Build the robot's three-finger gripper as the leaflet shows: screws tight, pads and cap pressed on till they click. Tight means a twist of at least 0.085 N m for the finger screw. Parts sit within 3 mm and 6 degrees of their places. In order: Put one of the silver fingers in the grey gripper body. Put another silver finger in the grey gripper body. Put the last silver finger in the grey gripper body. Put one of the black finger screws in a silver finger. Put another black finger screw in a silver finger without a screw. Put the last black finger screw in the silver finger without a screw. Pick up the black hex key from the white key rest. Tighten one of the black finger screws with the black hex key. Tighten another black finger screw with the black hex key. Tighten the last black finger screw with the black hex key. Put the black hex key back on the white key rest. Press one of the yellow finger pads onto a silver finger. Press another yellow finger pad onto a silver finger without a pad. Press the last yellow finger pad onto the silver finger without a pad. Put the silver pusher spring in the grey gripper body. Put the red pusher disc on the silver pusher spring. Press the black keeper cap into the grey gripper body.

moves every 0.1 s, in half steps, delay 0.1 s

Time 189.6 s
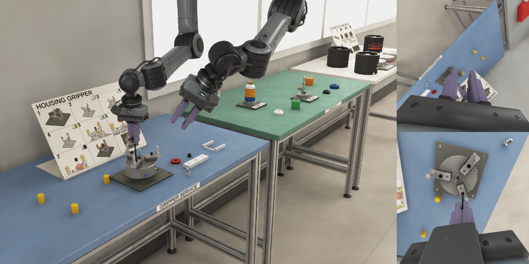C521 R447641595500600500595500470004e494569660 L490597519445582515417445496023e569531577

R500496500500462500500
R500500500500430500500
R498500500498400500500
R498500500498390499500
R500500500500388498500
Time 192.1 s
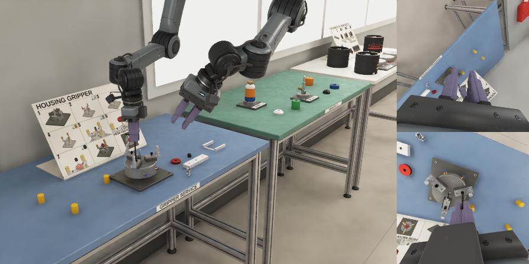C521 R447640595499600500491500400004e471570672 L490597519445582515417445496023e569532577

R500500500502390500500
R500500500502388500500e443476493
R500498500500390498500
R502500501500394498500
R498500500500414500500e464482496
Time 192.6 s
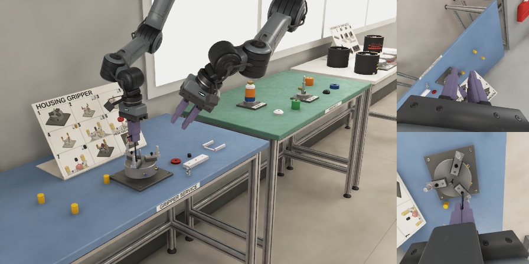C521 R448639595500600500582500443004e455563670 L490597519445582515417445496023e569531577

R500500498500440500500
R502500500500468500500
hold
hold
R500500500
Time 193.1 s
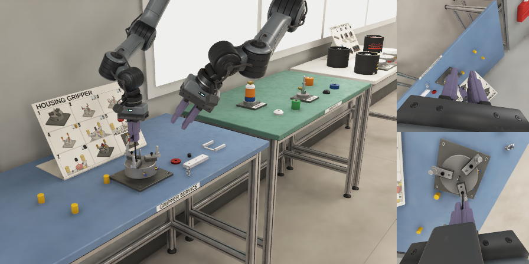C521 R448639595500600500598500478004e449560669 L490597519445582515417445496023e569531577

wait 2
R500502502500502500500
R500504502
R500504500
R498506500
R498506500500504500500
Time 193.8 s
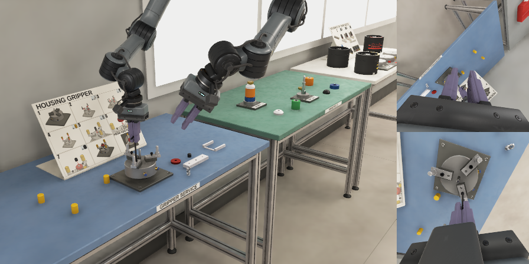C521 R448640595500600500597500477004e449560670 L490597519445582515417445496023e569531577

R500506500500530500500
R500504500500560500500
R500502500500586500500e541522506
R500502500500602500500
R500502498500608500500e558526508
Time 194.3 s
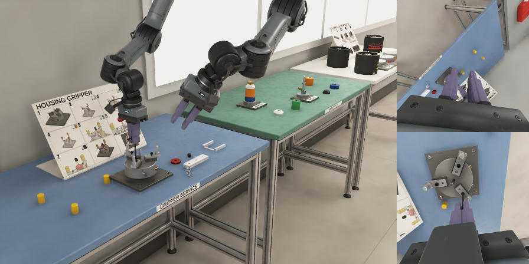C521 R447641595500600500574500432004e454563670 L490597519445582515417445496023e569531577

R500502498498610500500
R500502500498612500500
R500500500500612500500
R500500500500610500500
R500502500500610500500
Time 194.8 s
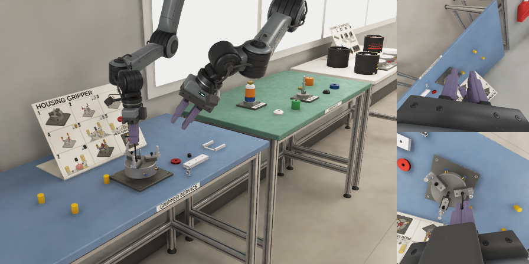C521 R447641595500600500478500402004e470569672 L490597519445582515417445496023e569531577

R500502500500612498500
R500502500498612499500
R502502500498610500500
R502502500500610500500
R500502500500610500500
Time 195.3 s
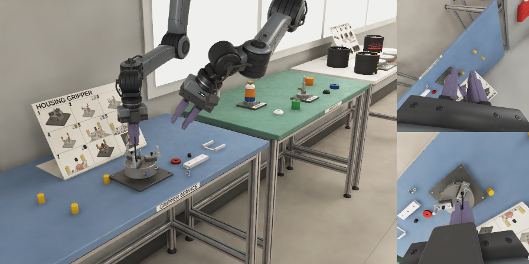C521 R447641596500600500404500471004e481571675 L490597519445582515417445496023e569531577

R500502500498610500500
R500502500498612500500
R500502500500612502500
R500502498500610502500
R500502500500610500500
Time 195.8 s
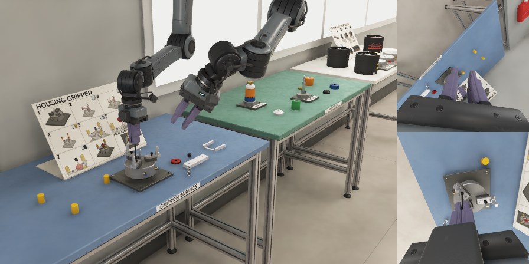C521 R447641596500600501428499569004e486572676 L490597519445582515417445496023e569531577

R500502500500612500500
R500502500500610502500
R500502500500610502500
R500502500500610500500
R500502500500610500500
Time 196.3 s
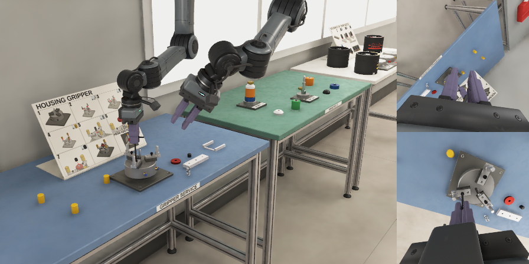C521 R447641595500600500525500597004e489572673 L490597519445582515417445496023e569531577

R500502500500610500500
R500502500500610500500
R500502500500610500500
R500502500500610500500
R501502498500608500500
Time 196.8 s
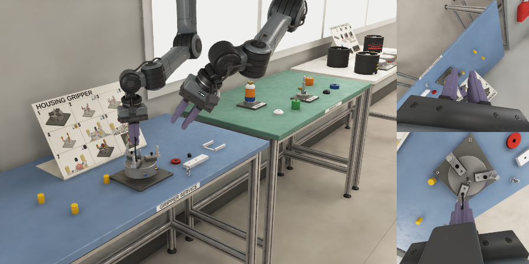C521 R447641596500600500597500525004e493570664 L490597519445582515417445496023e569531577

R501502498500592500500e523488459
R502500500500572500500e515492476
R500494500500540500500e499500496
R500486500
R500488500500484500500
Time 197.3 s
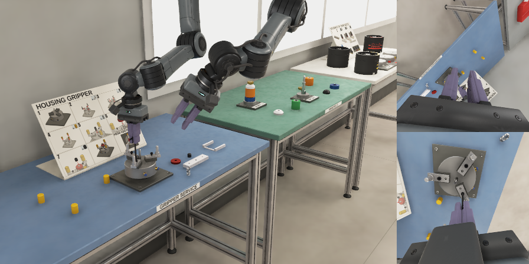C521 R448641595500600500592500461004e497568656 L490597519445582515417445496023e569531577

R500496498500460500500
R498500500500428500500
R498498500500402500500
R500500502500390500500
R500500500500388498500
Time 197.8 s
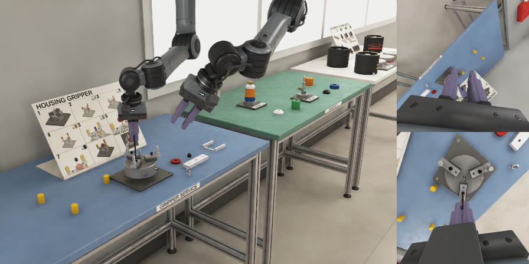C521 R447640596500600501598500522004e492570663 L490597519445582515417445496023e569531577

R500500500500388498500
R500500500498390499500
R500500500498390499500
R500500500500388500500
R498500499500388500500
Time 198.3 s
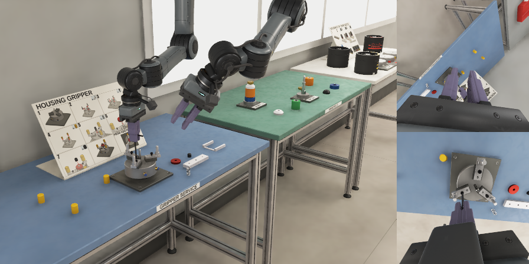C521 R447640596500600501537499593004e489572672 L490597519445582515417445496023e569531577

R498500500500390500500
R500500500500390498500
R500500500500388498500
R500500498500388500500
R500500500500388500500
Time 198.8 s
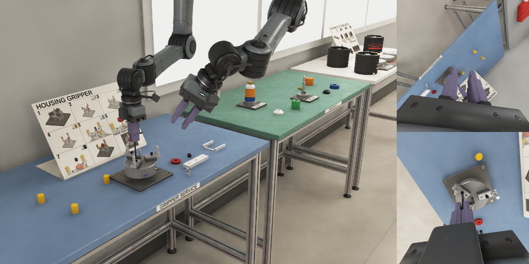C521 R447640595500600501428499570004e487572676 L490597519445582515417445496023e569531577

R500500500500390498500
R500500498500390498500
R500500498500388500500
R500498500500388500500
R500498500500390500500
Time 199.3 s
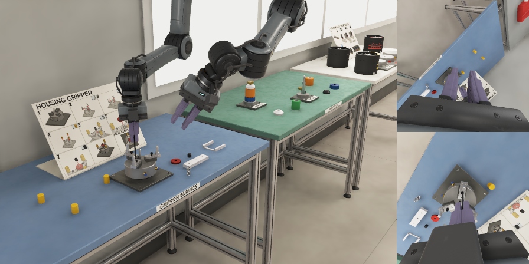C521 R447640595499600500405499470004e484572676 L490597519445582515417445496023e569531577

R500500500500390498500
R500500500500388498500
R501500498500388500500
R500500500500390500500e449488484
R500500500500390500500
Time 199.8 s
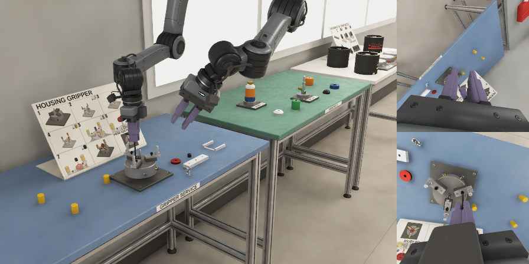C521 R447640595499600499481499402004e476571673 L490597519445582515417445496023e569532577

R498500500502388500500
R500500500502388500500e441482488
R500500500500390498500
R502500500500394498500
R500500500500414500500
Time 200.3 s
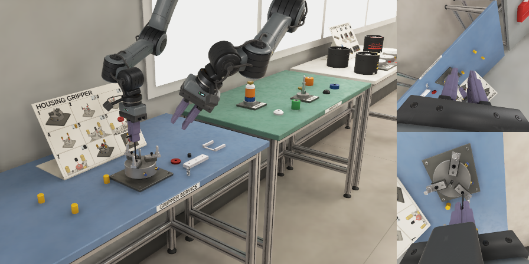C521 R447640595500600499570500428004e459566671 L490597519445582515417445496023e569532577

R500500500500440500500
R500500502501470498500
hold
R500500498500500500500
hold
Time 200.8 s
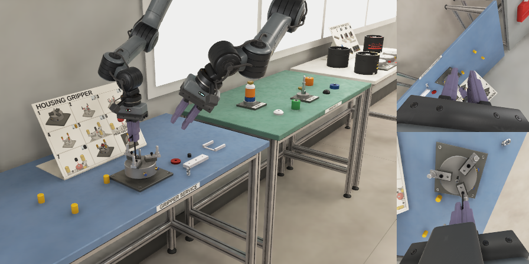C521 R447640595501600500595499469004e451562670 L490597519445582515417445496023e569532577

hold
R502502500
R502504501
R502504501500498500500
R500504500
R498506499
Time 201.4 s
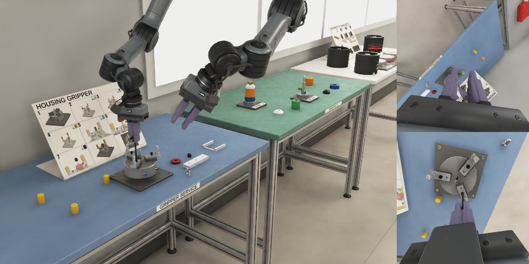C521 R448640596501600500595500469004e451562670 L490597519445582515417445496023e569532577

R498508500500506500500
R500506500500530500500
R502504500500560500500
R502502500498586500500e544520510
R502502500498602500500
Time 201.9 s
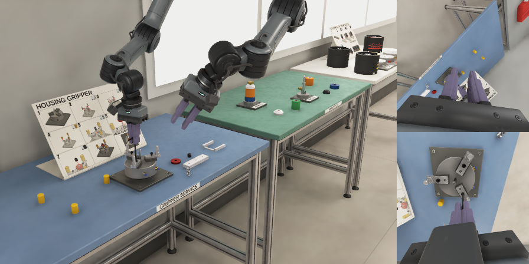C521 R447642595501600500586500448004e454563670 L490597519445582515417445496023e569532577

R502502500500610500500
R500502498502612500500e565522505
R500502500500612500500
R502502500500610500500
R500502500500612500500
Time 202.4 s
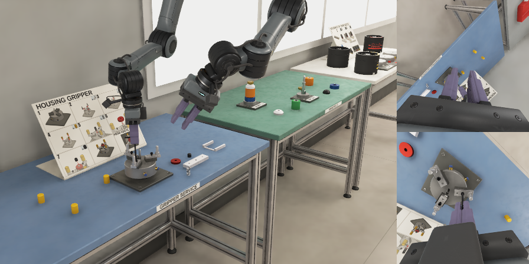C521 R448642595500600500501500400004e470569673 L490597519445582515417445496023e569531577

R500502500500612500500
R500502500500612498500
R500502500500610498500
R502502500500612500500
R502502500500612500500
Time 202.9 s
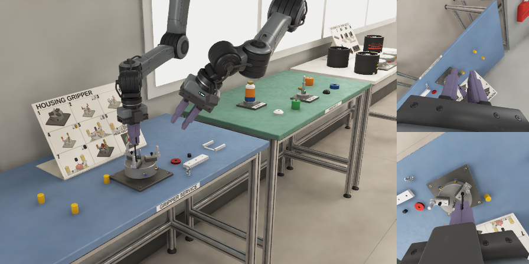C521 R447642595500600501414500450004e481571674 L490597519445582515417445496023e569531577

R500502500498612500500
R500502500498612500500
R500502500498610500500
R500502500500612500500
R500502500500612500500
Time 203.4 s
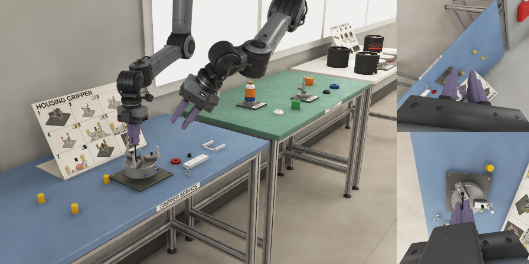C521 R447642595500600500414500551004e486572675 L490597519445582515417445496023e569531577

R502502500500610500500
R500502500500612500500
R500502502500612500500
R500502502500610500500
R502502500500610500500
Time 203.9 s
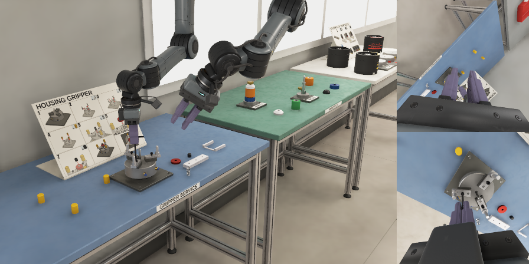C521 R447642595501600500502500600004e490572672 L490597519445582515417445496023e569531577

R502502500500612500500
R502504500500612500500
R502504500500612500500
R502504500500610500500
R502504500500610500500e526488455
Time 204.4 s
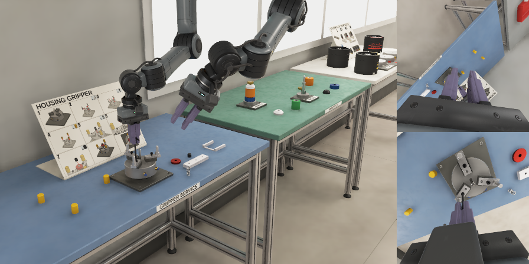C521 R447642595500600500588500547004e494570664 L490597519445582515417445496023e569531577

R502504501500608500500e521492466
R502504501500594500500e511496485
R502502501500574500500e501498498
R502494501500542500500
R502488500500512500500
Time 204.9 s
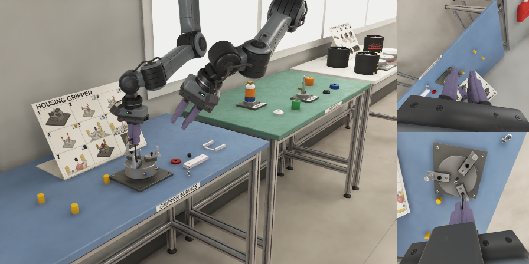C521 R448642595499600499591500459004e497568657 L490597519445582515417445496023e569531577

R500488500501484498500
R498496500501460498500
R498500500500430500500
R500500500498402500500
R498500500498390500500
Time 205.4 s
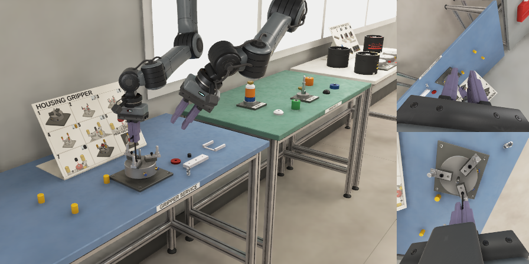C521 R448640596500600500596500474004e494570661 L490597519445582515417445496023e569531577

R498500500500388500500
R500498498500388498500
R500500500500388498500
R500500500498390500500
R498500500498390500500
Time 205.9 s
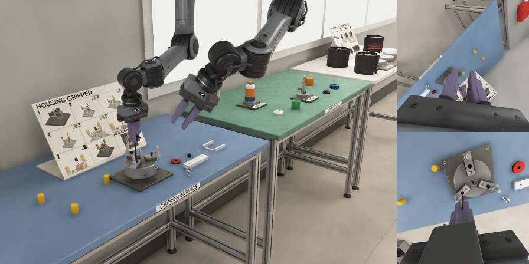C521 R447640595500600500563500578004e490571671 L490597519445582515417445496023e569531577

R498500500500390498500
R500500500500388498500
R500500498500388500500
R500500498500388500500
R500498498500388500500
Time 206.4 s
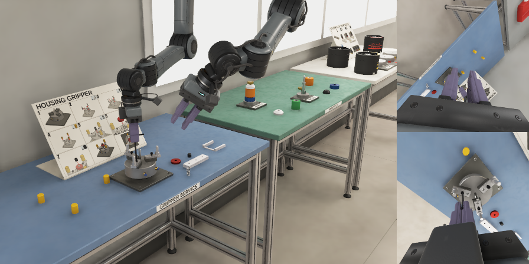C521 R447640595500600500462500592004e488572675 L490597519445582515417445496023e569531577

R502500500500390498500
R502500500500390498500
R500500498500388500500
R500500498500388500500
R500500500500388500500
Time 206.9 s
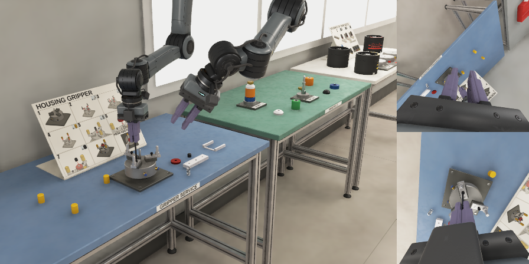C521 R448640595500600500401500510004e484572676 L490597519445582515417445496023e569531577

R500500500500390500500
R500500500500390500500
R502498500500390498500
R500500500501388498500e457492484
R500500500502388500500
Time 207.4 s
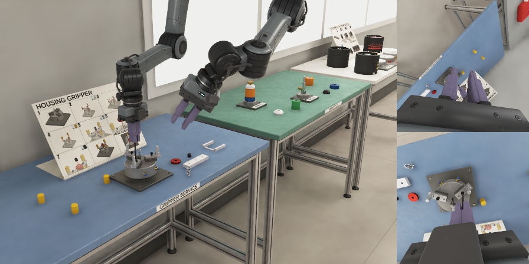C521 R448640595499600500443499418004e477571674 L490597519445582515417445496023e569531577

R498500500500388500500
R502500500500390498500
R500500502500390500500
R500500500500388500500e441478494
R500500500501392498500
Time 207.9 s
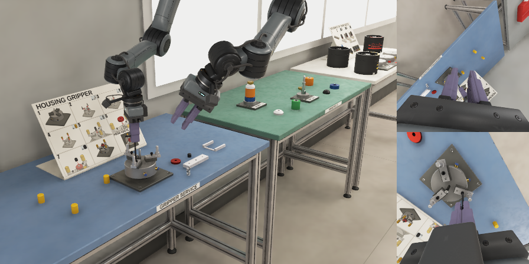C521 R448640595499600500535500406004e460566671 L490597519445582515417445496023e569531577

R500500500501414498500
R498500500500442500500
R500500502500470500500
hold
hold
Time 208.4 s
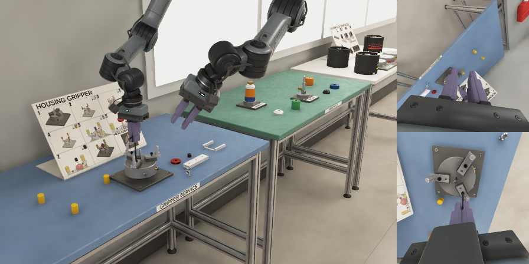C521 R448640596500600500591500460004e450561670 L490597519445582515417445496023e569531577

R500500500500500500500
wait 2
R500502500
R500504500
R500506500
R500506500
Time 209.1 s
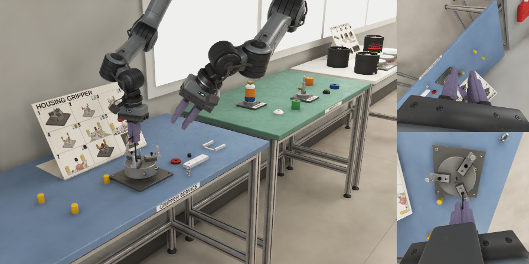C521 R448641596500600500592500461004e450561670 L490597519445582515417445496023e569531577

R500506500498506500500
R500506500500530500500
R500504498500560500500
R500502498500586500500
R500502498498606500500
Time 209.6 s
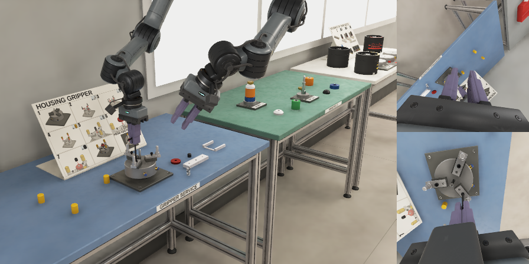C521 R448642595500600500575500434004e453563670 L490597519445582515417445496023e569531577

R500502498498614500500e563526511
R501502498500616500500
R502502500500616500500
R500502500500614500500
R500502500500616500500
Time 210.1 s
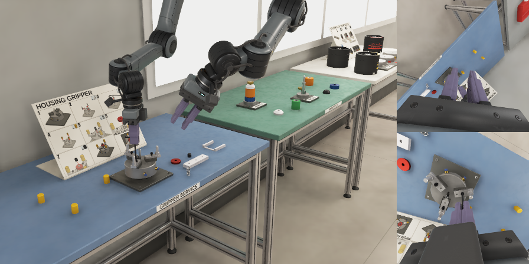C521 R447642595499600500478500402004e468569672 L490597519445582515417445496023e569531577

R500502500500616500500
R500502500498616500500
R500502500498616500500
R500502500498614499500
R500502500500614500500
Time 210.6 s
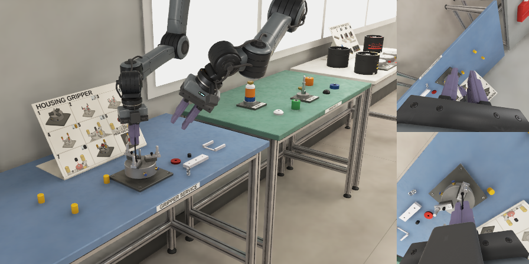C521 R447642595499600501403500475004e480571675 L490597519445582515417445496023e569531577

R502502500500616500500
R500502500498616500500
R500502500498614500500
R500502500500616500500
R500502500500616500500
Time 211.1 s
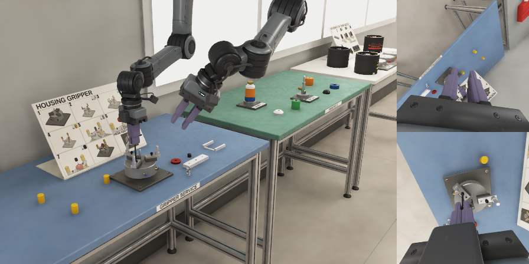C521 R447642595500600500433500574004e486572675 L490597519445582515417445496023e569531577

R500502500500616500500
R500502500500616500500
R502502500500614500500
R502502500500614500500
R502502500500616500500
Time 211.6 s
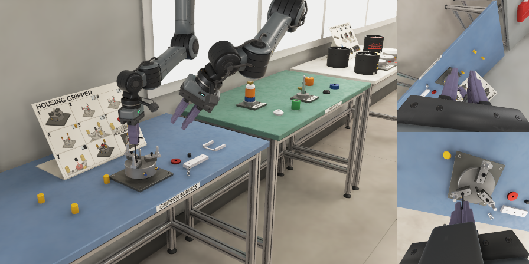C521 R447642595500600500536500593004e490572672 L490597519445582515417445496023e569531577

R502502500500616500500
R502502500500614500500
R502502500500614500500
R502502500500610500500
R502502500500584500500
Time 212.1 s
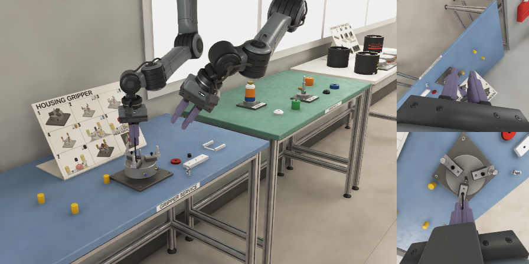C521 R447642595500600500599500512004e494570663 L490597519445582515417445496023e569531577

R502502500500556500500e513492478
R502502500500542500500
R500502500500540500500e505498495
R502502500500540500500e501500498
R500502500500540498500e502502501
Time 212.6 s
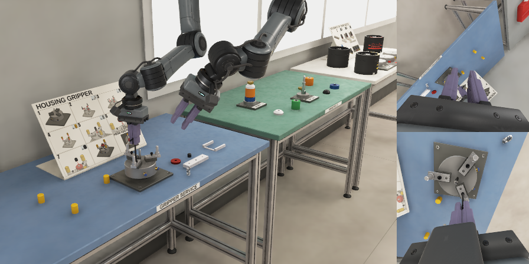C521 R447642595500600500593500462004e497568657 L490597519445582515417445496023e569531577

R502502500500542498500e499502504
R502502500500538500500
R502502500500524500500
hold
hold
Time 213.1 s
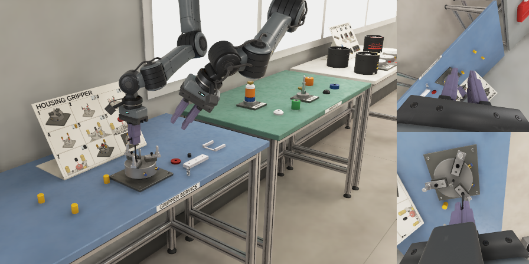C521 R448642595499600500578500438005e498568656 L490597519445582515417445496023e569531577

R500502500500488498500
R500500500500476498500
R500496500500482500500
R502488500e487506514
R500476500e475506516
